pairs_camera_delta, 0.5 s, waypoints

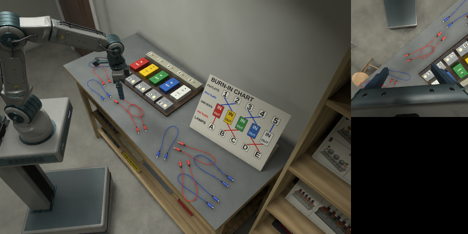R -241 -134 1278, 1 66 75, -10 -75 65, 110. Base. Camera 1164, -1 -66 -75

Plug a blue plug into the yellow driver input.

base forward=+55 left=+8 turn_left=+16.7
